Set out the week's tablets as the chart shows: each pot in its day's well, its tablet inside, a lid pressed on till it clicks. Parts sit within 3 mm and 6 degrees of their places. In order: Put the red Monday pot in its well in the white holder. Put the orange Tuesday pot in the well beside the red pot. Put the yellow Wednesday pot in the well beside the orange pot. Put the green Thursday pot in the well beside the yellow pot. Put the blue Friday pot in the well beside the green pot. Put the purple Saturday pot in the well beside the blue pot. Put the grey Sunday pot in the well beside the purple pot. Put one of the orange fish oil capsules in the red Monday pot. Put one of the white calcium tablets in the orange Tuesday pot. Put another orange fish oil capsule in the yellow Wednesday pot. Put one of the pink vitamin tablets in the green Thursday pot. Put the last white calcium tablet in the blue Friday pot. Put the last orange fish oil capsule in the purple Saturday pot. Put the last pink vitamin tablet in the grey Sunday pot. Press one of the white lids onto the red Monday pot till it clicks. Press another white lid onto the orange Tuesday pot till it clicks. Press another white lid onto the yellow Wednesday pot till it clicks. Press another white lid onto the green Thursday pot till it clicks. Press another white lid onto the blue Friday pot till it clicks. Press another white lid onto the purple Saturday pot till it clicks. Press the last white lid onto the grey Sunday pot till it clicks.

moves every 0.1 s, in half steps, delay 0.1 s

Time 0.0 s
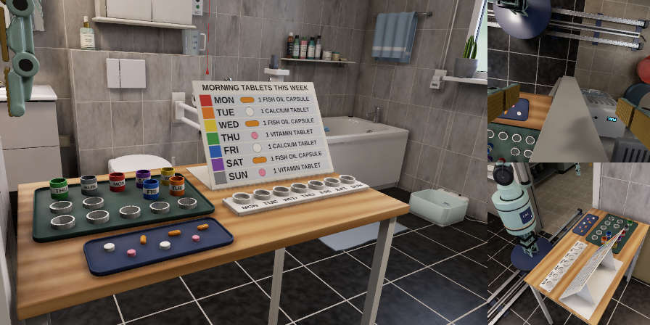C517 R428518323500600500414500449176e508349306

hold
R512500505500496500500
R530500514500490500460
R552502535500482500460
R567506556500476500460
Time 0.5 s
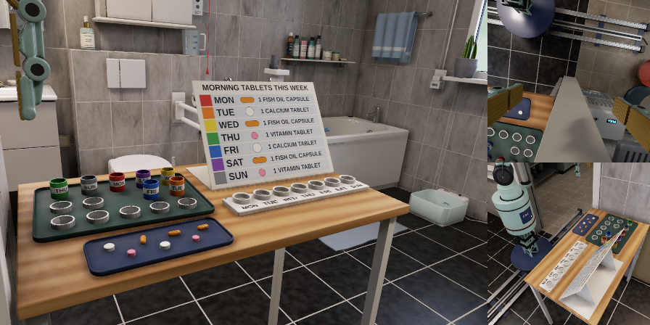C517 R433519327500600500418500443153e512348308

R574512574500472500460
R566520586500468500460
R550526596502468499460
R538528603503468497460
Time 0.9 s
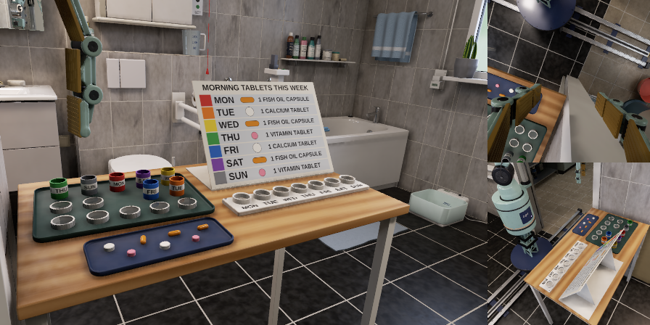C517 R447523344498600498433498426096e518346317

R528528606505468496460
R518530610505468496469
R506530611506470498500
R498530611504470499500
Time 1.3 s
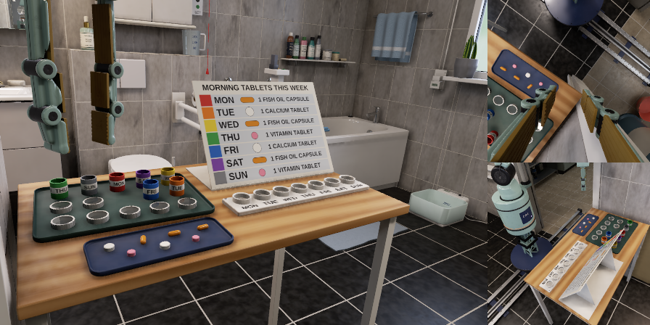C517 R451529367499600498452498412050e514351331

R491530611504468499500
R488532611506468498500
R484532609507468499500
R479532610506468501500
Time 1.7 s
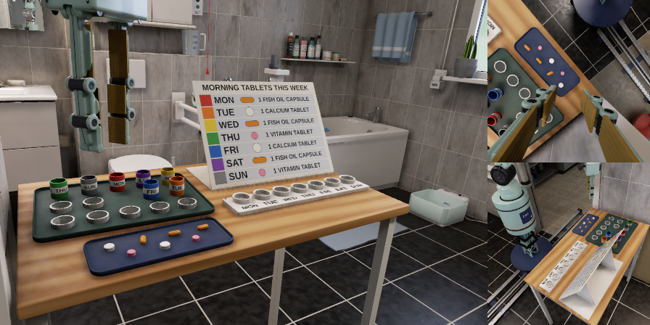C517 R449535390500600498474498403050e508359346

R475534608506468501500
R472536608506468501500
R471536607506468501500
R468538606504468502500
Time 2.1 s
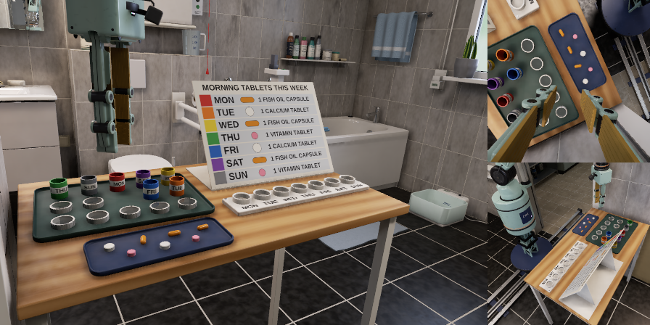C517 R444542412501600498498498400050e502370361

R466538603505468503500
R464540605505468503500
R463542603507468502500
R462546601507468502500
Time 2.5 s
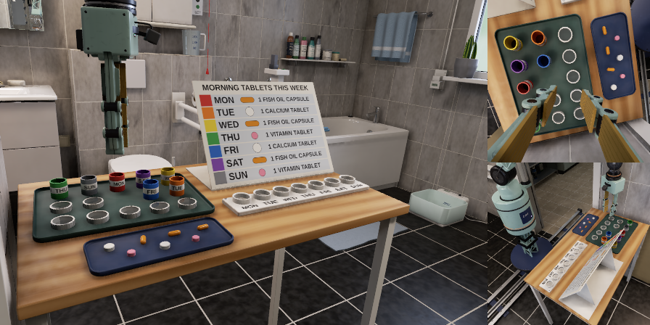C517 R437550434501600498522498402050e496383376

R462548599505468503500
R462552596505468503500
R465556583505472503500
R471556563505476503500
